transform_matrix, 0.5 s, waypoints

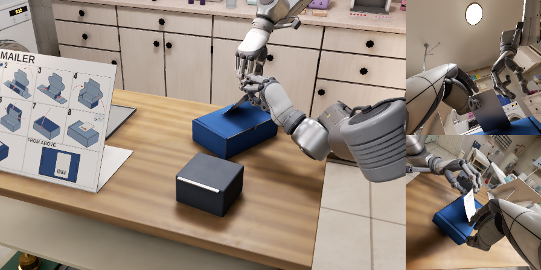R 696 -254 932, 0 0 -100, 37 93 0, 24, tips 15 31 134, 26 71 135, 7 71 135, -11 44 72. L 680 -127 954, 82 -50 -29, -32 2 -95, 17, tips 16 -34 134, 26 -67 136, 6 -68 135, -11 -43 71. Base. Camera 505 858 1410, 25 -82 -51, -95 -30 1
right matrix: -0.928 0.373 -0.003 0.696 0.373 0.928 -0.002 -0.254 0.002 -0.003 -1.000 0.932; gripper: 0.024; thumb: 0.015 0.031 0.134; index: 0.026 0.071 0.135; middle: 0.007 0.071 0.135; ring: -0.011 0.044 0.072
left matrix: -0.478 -0.320 0.818 0.680 -0.867 0.022 -0.498 -0.127 0.142 -0.947 -0.288 0.954; gripper: 0.017; thumb: 0.016 -0.034 0.134; index: 0.026 -0.067 0.136; middle: 0.006 -0.068 0.135; ring: -0.011 -0.043 0.071
base: 0.000 0.000 0.000

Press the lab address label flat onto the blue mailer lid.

right matrix: -0.928 0.373 -0.002 0.696 0.373 0.928 -0.002 -0.254 0.001 -0.003 -1.000 0.932; thumb: 0.016 0.031 0.134; index: 0.026 0.071 0.136; middle: 0.007 0.071 0.136
left matrix: -0.499 -0.321 0.805 0.665 -0.855 0.031 -0.517 -0.119 0.141 -0.946 -0.290 0.930; gripper: 0.018; middle: 0.006 -0.067 0.135
